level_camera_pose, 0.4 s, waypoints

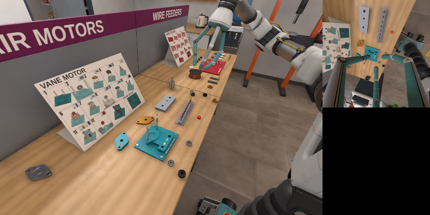R 170 229 588, -30 93 -23, 71 5 -70, 39, tips 0 -26 200, 22 13 200, -22 13 200. Base. Camera 1377, 2 61 79, 100 -4 0
R542557397470593477571505430039t500500500i500500500m500500500 B500500500

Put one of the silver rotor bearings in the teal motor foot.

R534572383500600499573499432039t500500499
